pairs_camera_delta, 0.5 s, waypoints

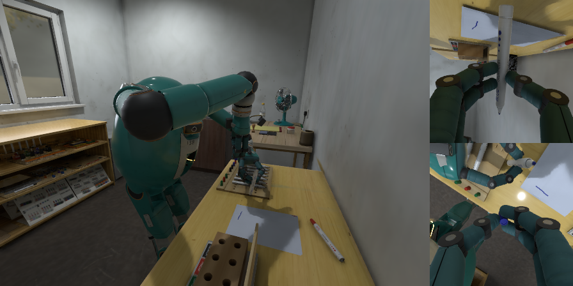R 75 35 665, -4 85 52, 23 52 -82, 0, tips 0 -10 145, 12 6 147, -12 7 147. L 141 134 714, 3 65 -76, 100 1 5, 7, tips 0 13 145, 12 -11 146, -12 -11 146. Base. Camera 428, 1 -96 -28

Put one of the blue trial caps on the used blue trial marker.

R: position x=+56 y=+17 z=-38 rotation rx=+3.7 ry=+10.5 rz=+5.4 grip=+1 thumb thumb_x=+0 thumb_y=+3 thumb_z=-1 index index_x=+0 index_y=-2 index_z=-1 middle middle_x=+0 middle_y=-4 middle_z=-2 | L: position x=-8 y=+21 z=-10 rotation rx=-3.8 ry=+1.5 rz=-0.4 grip=-7 thumb thumb_x=+0 thumb_y=-22 thumb_z=-11 index index_x=+0 index_y=+20 index_z=-10 middle middle_x=+0 middle_y=+19 middle_z=-10
